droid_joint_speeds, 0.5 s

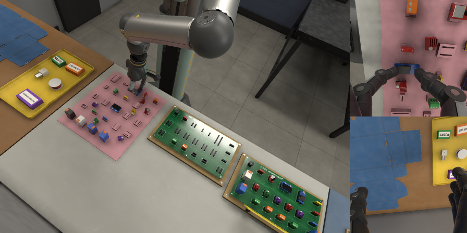R joints -33 137 23 90 -69 37 31, 536 -449 333, 0 0 -100, 0 100 0, 126, tips 0 -75 145, 23 74 147, 0 74 147, -23 74 147. L joints 86 25 -117 122 -67 -21 8, 360 103 30, 4 0 -100, 100 7 4, 23, tips 0 18 145, 23 -101 131, 0 -23 146, -23 -103 129. Torso joints 779. Base. Camera 795 484 728, -51 -21 -84, -56 82 13

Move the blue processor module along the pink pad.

[0.00, 0.00, 0.00, 0.00, 0.00, 0.00, 0.00, 0.00, 0.000, 0.000, 0.000, 0.000, 0.000, 0.000, 0.000, 0.000, 0.000, 0.000, 0.000, 0.000, 0.00, 0.00, 0.00, 0.00, 0.00, 0.00, 0.00, 0.96, 0.000, -0.007, -0.004, 0.000, 0.007, 0.005, 0.000, 0.016, -0.004, 0.000, 0.006, 0.006, 0.000, 0.000, 0.000, 0.000]
